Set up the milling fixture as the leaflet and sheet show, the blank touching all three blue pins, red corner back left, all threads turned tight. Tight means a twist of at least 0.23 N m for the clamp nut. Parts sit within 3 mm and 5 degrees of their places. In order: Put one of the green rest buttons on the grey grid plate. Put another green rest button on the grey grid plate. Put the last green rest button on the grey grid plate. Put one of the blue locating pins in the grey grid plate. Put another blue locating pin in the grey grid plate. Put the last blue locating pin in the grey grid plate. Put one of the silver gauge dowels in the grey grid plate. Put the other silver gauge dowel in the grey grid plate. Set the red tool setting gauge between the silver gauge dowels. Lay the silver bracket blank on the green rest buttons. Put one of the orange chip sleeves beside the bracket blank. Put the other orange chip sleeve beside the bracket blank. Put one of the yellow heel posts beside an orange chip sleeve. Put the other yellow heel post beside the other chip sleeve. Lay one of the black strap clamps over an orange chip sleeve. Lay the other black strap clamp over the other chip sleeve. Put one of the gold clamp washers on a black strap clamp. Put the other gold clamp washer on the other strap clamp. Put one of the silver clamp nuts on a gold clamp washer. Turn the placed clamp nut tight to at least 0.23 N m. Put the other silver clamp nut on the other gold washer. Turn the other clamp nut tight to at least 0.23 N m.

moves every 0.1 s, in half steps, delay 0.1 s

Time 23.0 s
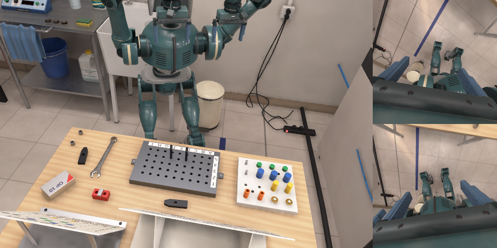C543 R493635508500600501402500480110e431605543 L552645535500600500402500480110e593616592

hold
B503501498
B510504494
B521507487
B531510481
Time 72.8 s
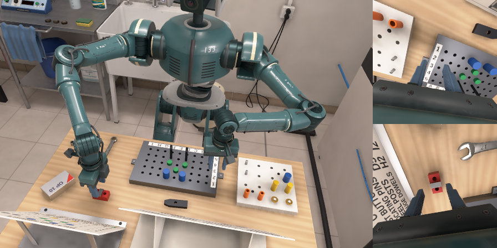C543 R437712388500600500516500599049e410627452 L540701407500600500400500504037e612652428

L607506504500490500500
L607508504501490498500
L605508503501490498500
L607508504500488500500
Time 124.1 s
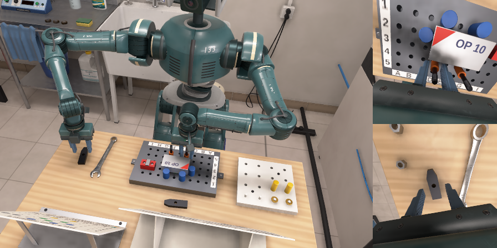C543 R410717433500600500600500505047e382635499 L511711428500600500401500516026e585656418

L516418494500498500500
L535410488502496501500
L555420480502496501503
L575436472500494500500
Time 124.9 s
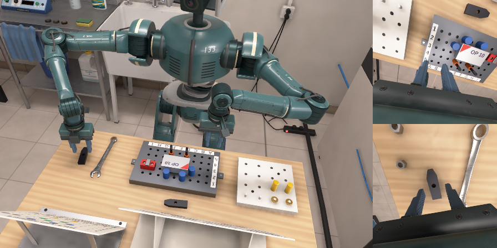C543 R410717433500600500600500505047e382635499 L535686419499600500400499508029e607643424

L601512463501490498500
L602518461498490499503
L599524462498492499500
L598530464500492500500e557498562
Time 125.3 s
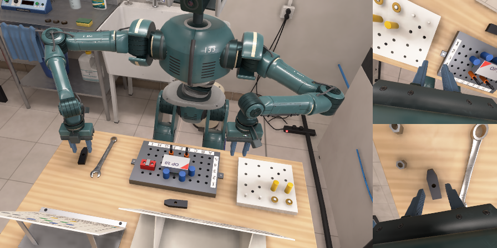C543 R410717433500600500600500505047e382635499 L559689410500600500400500501032e628644439

L597536465500492500500e549494559
L597540465500492500500
L592544466498492499500
L583548468498492499500
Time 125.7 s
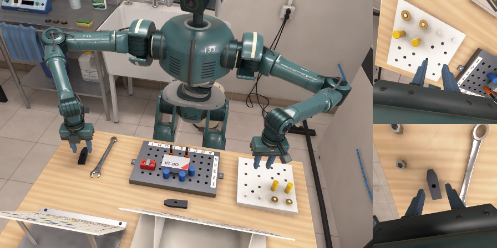C543 R410717433500600500600500505047e382635499 L577696404499600500400499496032e636643449

L569548475501494498503
L546540483501496498500
L520526492
L507512497
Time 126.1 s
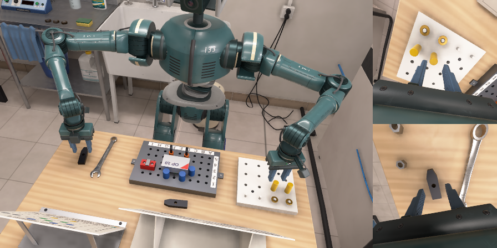C543 R410717433500600500600500505047e382635499 L590706399500600501400500492035e639644455

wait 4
L500500500
hold
hold
L500516500
L501534498
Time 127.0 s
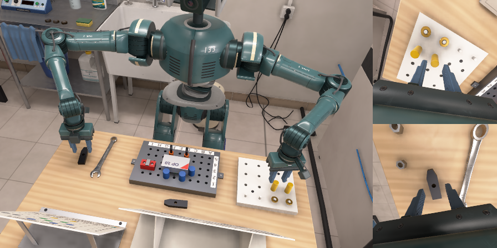C543 R410717433500600500600500505047e382635499 L590706399500600500400500492035e640645455

L501540498
L500534500
L500520500
hold
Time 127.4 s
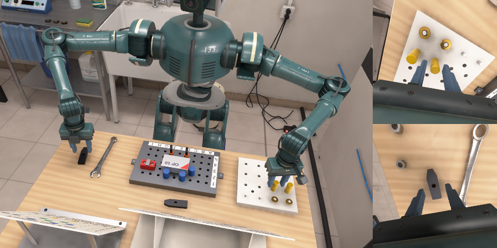C543 R410717433500600500600500505047e382635499 L590714399500600501400500492035e639647454

hold
L497500501500500500464
hold
hold
